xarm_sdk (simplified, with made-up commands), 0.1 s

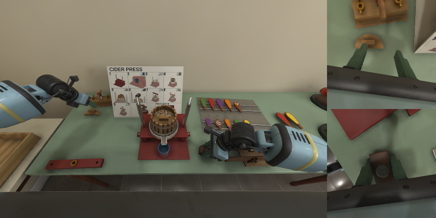R 379 -198 18, 11 35 -93, 95 -30 0, 35. L 607 420 109, 42 -1 -91, -22 -97 -9, 58. Base. Head 0 48. Camera 174 0 550, 67 0 -74, 0 -100 0
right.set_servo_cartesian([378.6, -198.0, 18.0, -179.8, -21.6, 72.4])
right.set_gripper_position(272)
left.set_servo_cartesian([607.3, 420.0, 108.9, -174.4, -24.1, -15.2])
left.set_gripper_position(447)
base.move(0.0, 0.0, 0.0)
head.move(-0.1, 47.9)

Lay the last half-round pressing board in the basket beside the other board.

right.set_servo_cartesian([378.8, -198.0, 18.0, -179.8, -21.5, 72.4])
right.set_gripper_position(195)
left.set_servo_cartesian([610.0, 449.9, 83.7, -178.7, -26.5, -4.4])
base.move(0.0, 0.1, 0.0)
